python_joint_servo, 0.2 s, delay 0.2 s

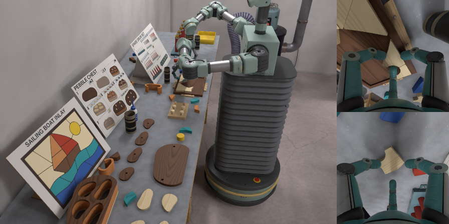R joints 110 53 -115 115 -110 92 -111, 444 -276 44, 0 0 -100, 80 -60 0, 57, tips 0 -36 138, 32 18 138, -32 18 138. L joints 83 14 -83 99 -137 119 39, 464 5 20, 1 1 -100, 100 -8 1, 34, tips 0 26 132, 22 -11 132, -22 -12 132. Torso joints 326. Base. Camera 347 1820 981, 10 -83 -55, -99 -11 0
right.servo_j([1.925, 0.919, -2.014, 2.010, -1.926, 1.602, -1.941])
right.gripper.move(0.057)
right.move_thumb(0.000, -0.036, 0.138)
right.move_index(0.032, 0.018, 0.138)
right.move_middle(-0.032, 0.018, 0.138)
left.servo_j([1.454, 0.246, -1.449, 1.731, -2.387, 2.076, 0.684])
left.gripper.move(0.034)
left.move_thumb(0.000, 0.026, 0.132)
left.move_index(0.022, -0.011, 0.132)
left.move_middle(-0.022, -0.012, 0.132)
torso.move(0.326)
base.move(0.000, 0.000, 0.000)

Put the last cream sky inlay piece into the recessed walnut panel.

right.move_index(0.032, 0.018, 0.139)
right.move_middle(-0.031, 0.019, 0.138)
left.servo_j([1.473, 0.246, -1.443, 1.732, -2.375, 2.088, 0.680])
left.gripper.move(0.035)
left.move_index(0.023, -0.012, 0.132)
left.move_middle(-0.022, -0.013, 0.132)
